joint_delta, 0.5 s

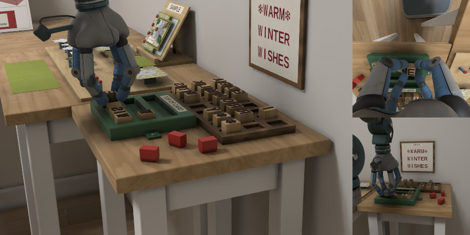R joints 38 -24 -7 143 -2 38 -55, 439 -159 52, 11 -1 -99, 75 66 8, 30, tips 0 -24 157, 24 0 157, 0 24 157, -25 0 158. Torso joints 515. Base. Camera 155 -1108 337, 38 86 -33, 91 -41 -4

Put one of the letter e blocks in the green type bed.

R509503506493498501488499t500500500i497500499m500500501r504500499 B500500500
